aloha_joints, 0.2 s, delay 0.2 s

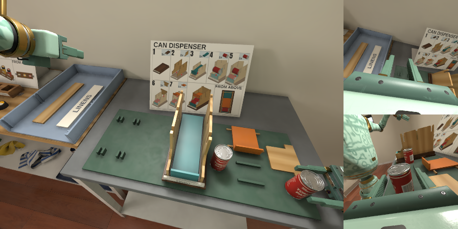R joints 35 69 -56 75 -48 106 -155, 386 -328 68, -4 100 -4, 100 4 0, 76. L joints 103 86 -73 132 86 -81 75, 503 367 325, 82 1 -57, 2 -100 0, 36. Torso joints 292. Base. Camera 163 16 507, 67 14 -73, 20 -98 0
[1.798, 1.498, -1.275, 2.304, 1.497, -1.413, 1.305, 0.33, 0.603, 1.196, -0.977, 1.313, -0.844, 1.849, -2.713, 0.69, 0.292, 0.000, 0.000, 0.000]

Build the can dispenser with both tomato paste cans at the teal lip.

[1.798, 1.498, -1.275, 2.304, 1.496, -1.412, 1.304, 0.33, 0.598, 1.194, -0.975, 1.330, -0.834, 1.823, -2.698, 0.69, 0.292, 0.000, 0.000, 0.000]
